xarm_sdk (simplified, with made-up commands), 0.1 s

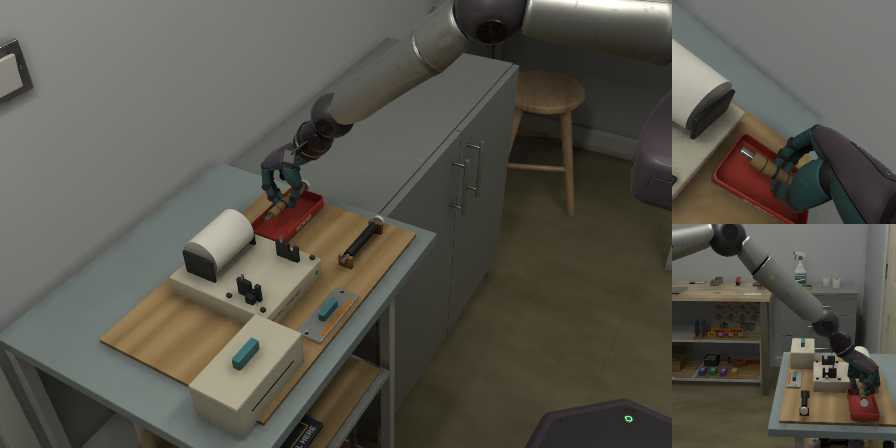R 741 211 906, 0 0 -100, 100 5 0, 14, tips 15 31 124, 24 60 125, 6 60 125, -10 42 56, -22 42 51. Camera -15 1057 1732, 47 -63 -62, -82 -57 -5
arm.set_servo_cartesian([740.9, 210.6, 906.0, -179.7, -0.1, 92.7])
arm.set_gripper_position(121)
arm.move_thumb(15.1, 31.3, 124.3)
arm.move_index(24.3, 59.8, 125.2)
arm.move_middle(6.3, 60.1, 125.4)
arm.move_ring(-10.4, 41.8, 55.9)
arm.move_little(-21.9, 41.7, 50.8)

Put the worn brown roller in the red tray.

arm.set_servo_cartesian([741.1, 210.8, 902.7, -179.9, -0.2, 92.7])
arm.set_gripper_position(2)
arm.move_thumb(15.9, 40.6, 121.5)
arm.move_index(22.6, 55.7, 124.6)
arm.move_middle(6.3, 55.8, 123.8)
arm.move_ring(-10.6, 42.1, 55.7)
arm.move_little(-21.4, 41.7, 50.6)
